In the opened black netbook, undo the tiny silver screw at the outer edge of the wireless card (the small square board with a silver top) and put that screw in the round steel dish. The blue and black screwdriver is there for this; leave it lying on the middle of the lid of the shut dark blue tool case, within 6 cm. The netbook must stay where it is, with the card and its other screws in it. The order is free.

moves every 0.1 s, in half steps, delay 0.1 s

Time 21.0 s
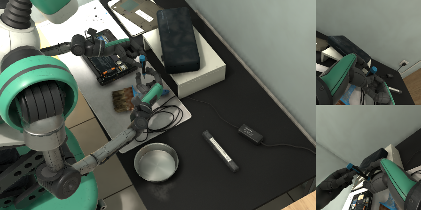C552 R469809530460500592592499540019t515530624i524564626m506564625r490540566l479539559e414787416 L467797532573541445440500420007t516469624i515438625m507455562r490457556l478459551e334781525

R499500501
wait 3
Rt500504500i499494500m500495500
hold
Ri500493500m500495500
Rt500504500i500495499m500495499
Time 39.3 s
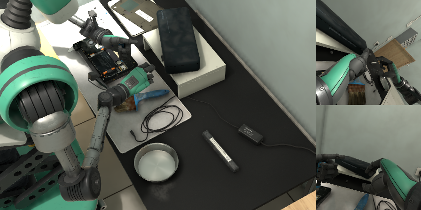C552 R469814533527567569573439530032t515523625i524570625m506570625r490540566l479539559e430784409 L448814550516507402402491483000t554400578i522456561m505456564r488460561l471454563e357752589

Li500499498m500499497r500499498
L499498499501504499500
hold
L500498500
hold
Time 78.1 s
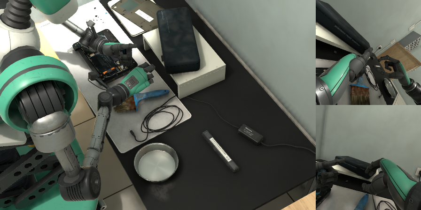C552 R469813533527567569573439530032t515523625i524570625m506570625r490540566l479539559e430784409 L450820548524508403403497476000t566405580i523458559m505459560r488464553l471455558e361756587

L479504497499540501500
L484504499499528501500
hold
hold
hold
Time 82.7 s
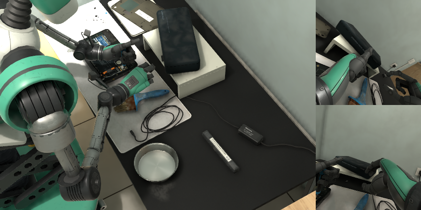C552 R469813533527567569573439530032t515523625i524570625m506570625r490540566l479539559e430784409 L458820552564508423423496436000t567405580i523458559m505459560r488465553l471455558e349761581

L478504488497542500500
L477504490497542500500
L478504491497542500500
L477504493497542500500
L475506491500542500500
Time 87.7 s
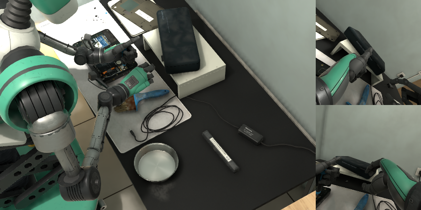C552 R469813533527567569573439530032t515523625i524570625m506570625r490540566l479539559e430784409 L461820554576508436436496423000t567405580i523458559m505459560r488465552l471456558e343768572

L482504484497542500500
L482504484497542500500
L479504484499542499500
L477504487499542499500
L477504490497542500500
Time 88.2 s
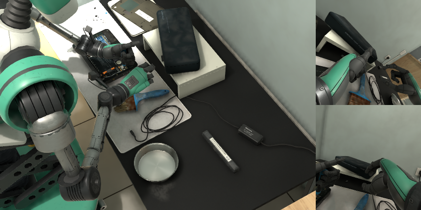C552 R469813533527567569573439530032t515523625i524570625m506570625r490540566l479539559e430784409 L455820549548508413413496452000t567405580i523458559m505459560r488465552l471456558e352759583

L478504491497542500500
L477504493497542500500
L476504494497542500500
L474504496499542499500
L474506496500542500500
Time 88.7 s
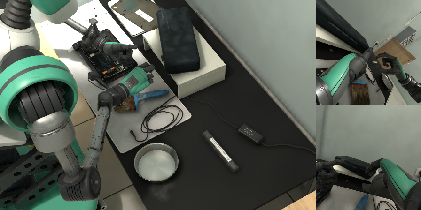C552 R469813533527567569573439530032t515523625i524570625m506570625r490540566l479539559e430784409 L448820547513508401401497487000t567405580i523458559m505459560r488465552l471456558e362757586

L484504499499528501500
L494504500
hold
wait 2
L499508501
L497510500
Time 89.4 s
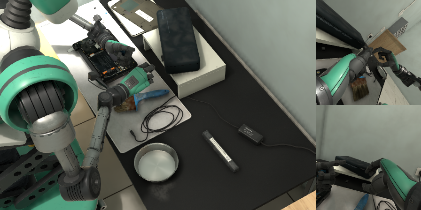C552 R469813533527567569573439530032t515523625i524570625m506570625r490540566l479539559e430784409 L446820547501508400400496499000t567405580i523458559m505459560r488465552l471456558e366757586

L504512501497486500500
L513512504497470500500
L520512507496460502500
L522514506496458502500
L519514509496458502500
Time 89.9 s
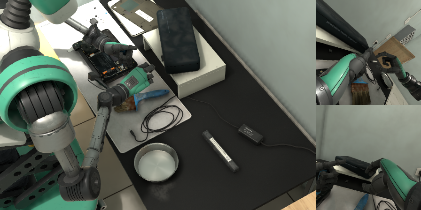C552 R469813533527567569573439530032t515523625i524570625m506570625r490540566l479539559e430784409 L451821548526509404404497474000t567405580i523458559m505459560r488465552l471456558e359757585

L518514510494458500500
L516514515493458499500
L516516515494458500500
L515516513494458500500
L514516518493456499500r500497497
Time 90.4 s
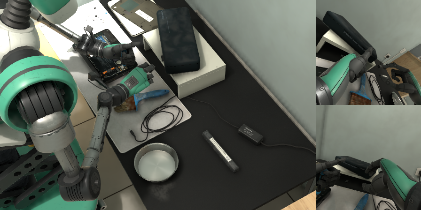C552 R469813533527567569573439530032t515523625i524570625m506570625r490540566l479539559e430784409 L458821551558510419419497441000t567405580i523458559m505459560r488465552l471456558e349762580

L514516518494456497500
L511516518494458497500
L507516519493458496500
L508516521493456496500
L507518519494456497500
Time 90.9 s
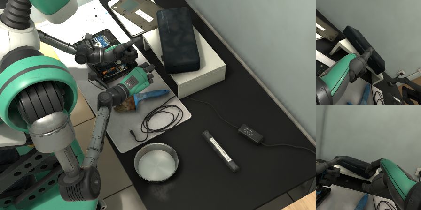C552 R469813533527567569573439530032t515523625i524570625m506570625r490540566l479539559e430784409 L463821557584510446446497416000t567405580i523458559m505460560r488465552l471456558e340773564

L505518521494456497500
L501518523494456495500
L500518524494456495500
L500520521496456496500
L497518519497458495500
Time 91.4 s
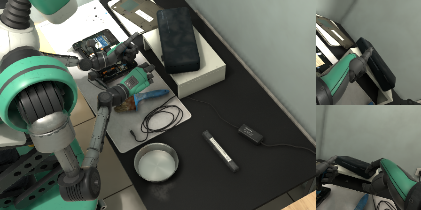C552 R469813533527567569573439530032t515523625i524570625m506570625r490540566l479539559e430784409 L466821564597511481481496402000t567406580i523458559m505459560r488465552l471456558e340783536

L494518513495472493500
L495518503495488493500
hold
hold
L494516497498500493500
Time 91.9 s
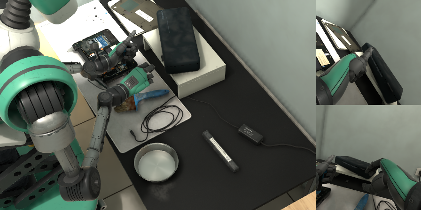C552 R469813533527567569573439530032t515523625i524570625m506570625r490540566l479539559e430784409 L466821566599511493493496400000t567406580i523458559m505459560r488465552l471456558e343785527

L494512489498514493500
L495506482495530493500
L493504478495538493500
L490502475498540493500
L489502477497542495500m500497496
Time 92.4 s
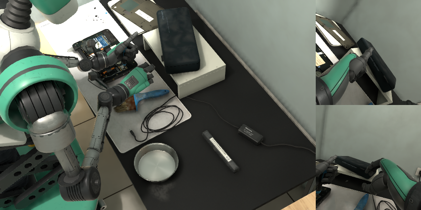C552 R469813533527567569573439530032t515523625i524570625m506570625r490540566l479539559e430784409 L465821561594510469469496405000t567406580i523458559m505459560r488465552l471456558e338780546

L490504478497542497500
L487502478497542497500
L485502478497542497500
L483504480499542499500
L482504481499542499500
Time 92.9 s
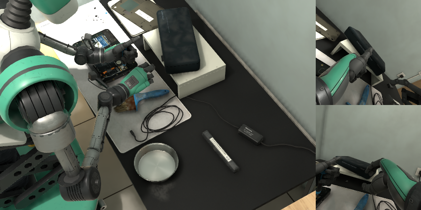C552 R469813533527567569573439530032t515523625i524570625m506570625r490540566l479539559e430784409 L461820554576508436436496423000t567405580i523458559m505459560r488465552l471456558e342768571

L481504483499542499500
L479504484499542499500
L479504487497542500500
L478504488497542500500
L478504488497542500500
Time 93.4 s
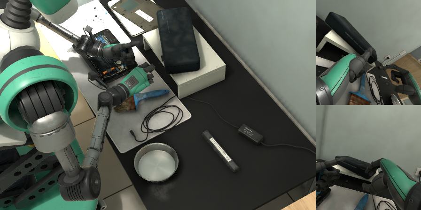C552 R469813533527567569573439530032t515523625i524570625m506570625r490540566l479539559e430784409 L455820550548508413413496451000t567405580i523458559m505459560r488465552l471456558e352760583

L475504491499542499500
L475506491500542500500
L477504493499542501500
L476506494499542501500
L474504499497542500500
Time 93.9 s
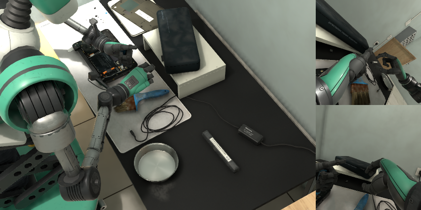C552 R469813533527567569573439530032t515523625i524570625m506570625r490540566l479539559e430784409 L448820547513508401401496486000t567405580i523458559m505459560r488465552l471456558e362757586

L482504500497528500500
L492504500
hold
L499504501
hold
L499508501
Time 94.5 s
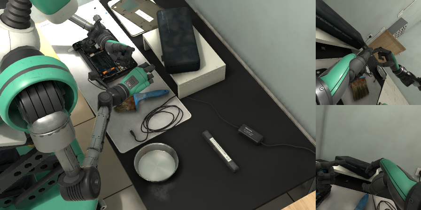C552 R469813533527567569573439530032t515523625i524570625m506570625r490540566l479539559e430784409 L445820547501507400400497499000t567405580i523458559m505459560r488465552l471456558e366757586

L499510501
L506512500499486501500
L514514502499470501500
L519514506497460503500
L520512507496458502500
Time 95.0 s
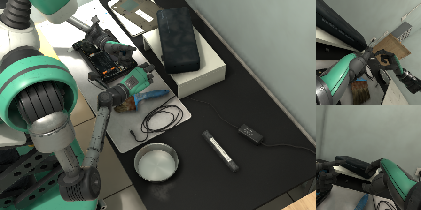C552 R469813533527567569573439530032t515523625i524570625m506570625r490540566l479539559e430784409 L449821547518509402402497481000t567405580i523458559m505459560r488465552l471456558e361757585

L518512510494458500500
L518514510494458500500
L516514512494458500500
L516514515494456500500
L516516515494456500500
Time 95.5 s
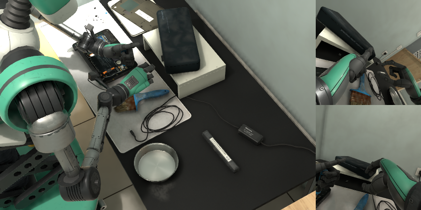C552 R469813533527567569573439530032t515523625i524570625m506570625r490540566l479539559e430784409 L456821550552510415415497447000t567405580i523458559m505460560r488465552l471456558e351761581

L514514518493456499500
L511516518493458499500
L511516518494458497500
L510516519494456497500
L507518519494456497500
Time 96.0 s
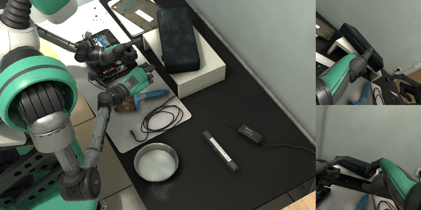C552 R469813533527567569573439530032t515523625i524570625m506570625r490540566l479539559e430784409 L462821555579510440440497420000t567405580i523458559m505460560r488465552l471456558e341770568

L505518521494456497500
L505518521494456497500
L501518523494456495500
L500518521494456495500
L500520521496456496500
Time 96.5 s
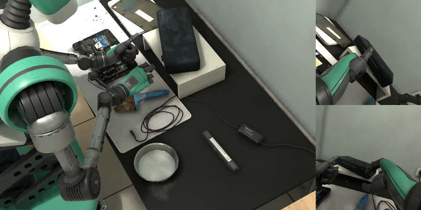C552 R469813533527567569573439530032t515523625i524570625m506570625r490540566l479539559e430784409 L466821562596511473474497404000t567406580i523458559m505460560r488465552l471456558e339782541

L498518520496458496500
L494516513495472493500
hold
L496518499497496495500
L497518497497498495500
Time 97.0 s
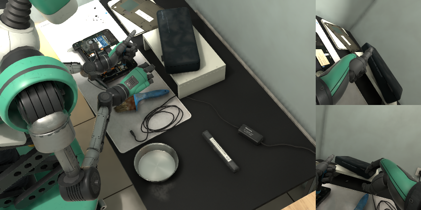C552 R469813533527567569573439530032t515523625i524570625m506570625r490540566l479539559e430784409 L466821566599511492493496400000t567406580i523458559m505460560r488465552l471456558e343785526

hold
L494516497
hold
L494512489498514493500
L493506478498530493500
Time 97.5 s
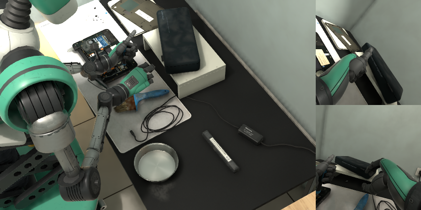C552 R469813533527567569573439530032t515523625i524570625m506570625r490540566l479539559e430784409 L466821566599511489489496401000t567406580i523458559m505460560r488465552l471456558e342785528

L492504476495540493500
L493504475497542495500
L490504475498542496500
L487502475498542496500
L487504478497542497500
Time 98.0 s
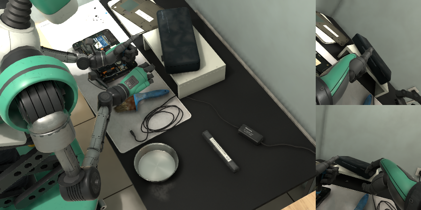C552 R469813533527567569573439530032t515523625i524570625m506570625r490540566l479539559e430784409 L464821558589509454455496411000t567406580i523458559m505459560r488465552l471456558e338776556

L486504480497542497500l500500499
L483504482496542499500
L481502483496542499500
L481504483499542499500
L481504483499542499500
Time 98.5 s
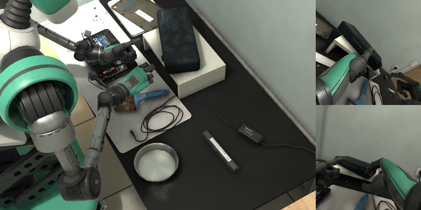C552 R469813533527567569573439530032t515523625i524570625m506570625r490540566l479539559e430784409 L459820552566508425425496434000t567405580i523458559m505459560r488465552l471456557e346764577

L479504487497542500500
L478504488497542500500
L475504489499542499500
L475504491499542499500
L477506493499542501500
